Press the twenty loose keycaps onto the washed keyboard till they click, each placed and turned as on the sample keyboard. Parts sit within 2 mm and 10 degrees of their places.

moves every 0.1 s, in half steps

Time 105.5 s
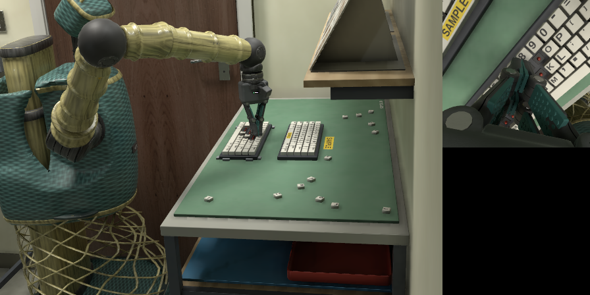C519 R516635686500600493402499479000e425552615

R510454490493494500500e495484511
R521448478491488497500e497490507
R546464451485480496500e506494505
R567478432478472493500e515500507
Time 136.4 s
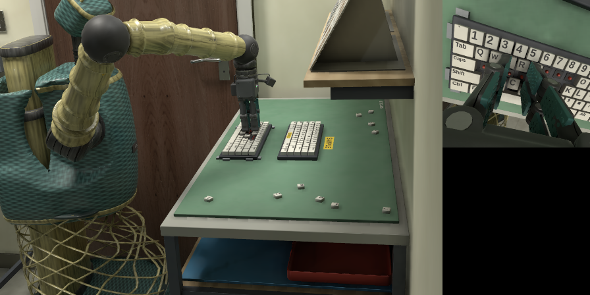C519 R513635698502600498479499402026e427550618

R500504500
hold
hold
R500500500500500500485
hold
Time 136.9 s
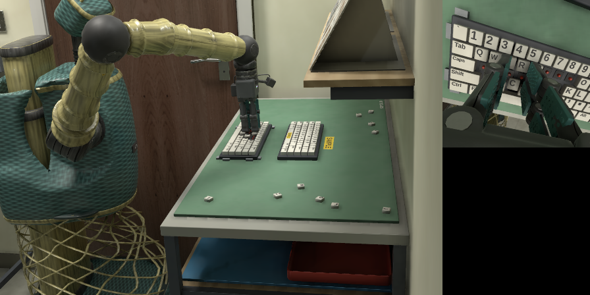C519 R513635698502600498479499402025e427550618

hold
hold
hold
R498500501500500500494
R498498501501500497500
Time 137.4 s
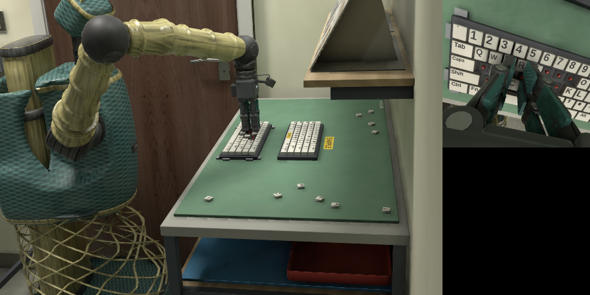C519 R513635698502600498479499402015e427550618

R498494501498500494500
R497490502498500487500
R495490503496500476500
R494490502495500472500e464486493
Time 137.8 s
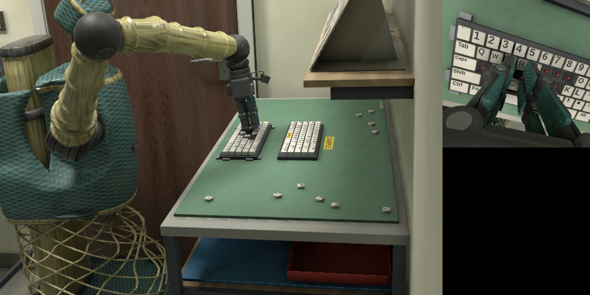C519 R512634698516599496479499402015e422548617

R494492502495500475500e468490493
R497496499495500482500
R498498501
hold
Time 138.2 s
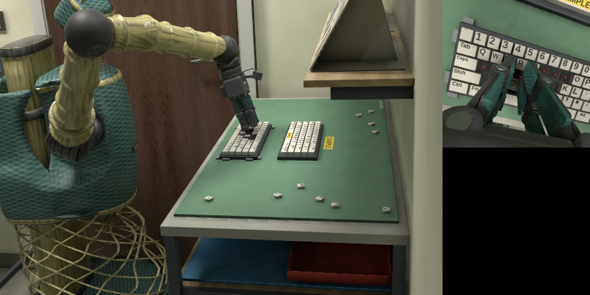C519 R511633698526596493479499402015e418546617

hold
hold
hold
R496500501
R491500501
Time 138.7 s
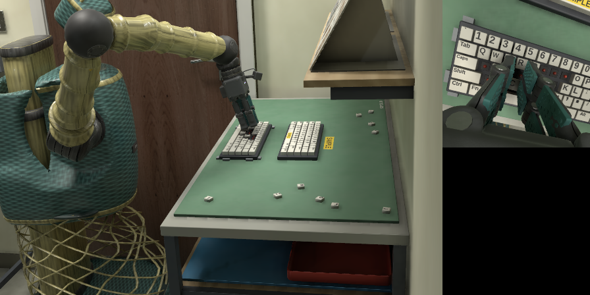C519 R511633698526596493479499402015e417546617

R491500504
R492502503
R497506502
R498506501
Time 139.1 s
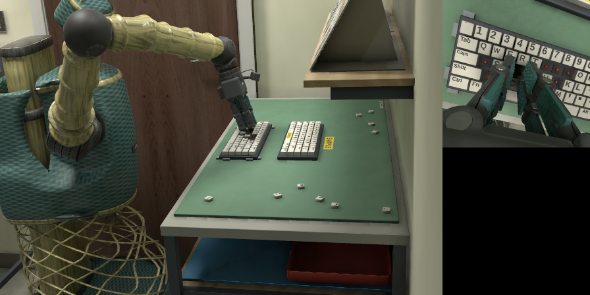C519 R509634698526596493479499402015e417545617

hold
hold
R500500500
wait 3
R501500502500500500510
